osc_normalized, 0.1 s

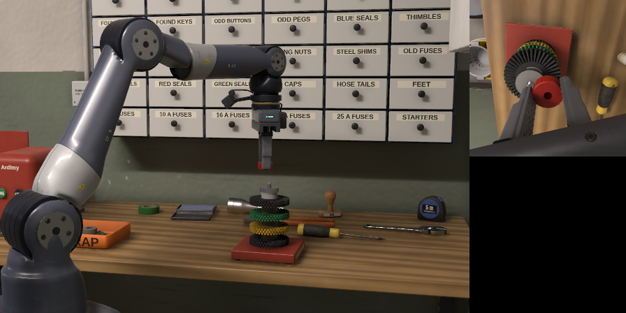R 535 -219 205, 0 1 -100, 84 54 0, 30. Camera -778 -781 406, 89 43 -13, 44 -90 0

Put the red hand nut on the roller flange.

[-0.032, -0.031, -0.035, 0.004, 0.002, 0.112, 0.99]
